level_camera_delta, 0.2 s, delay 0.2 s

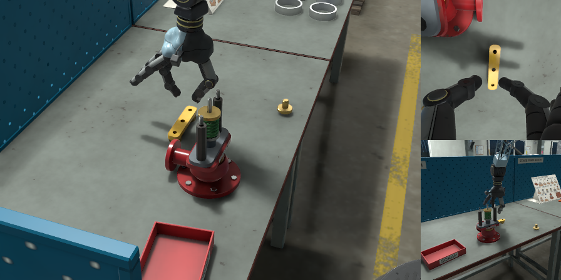R -50 755 1181, -6 100 2, -94 -6 34, 30, tips 0 -29 175, 30 124 157, 0 25 177, -30 123 158. Camera 881, 1 61 79, 100 -1 0

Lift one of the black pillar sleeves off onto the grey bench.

R524416459500500499502t500500501i500500500m500502501r500501499
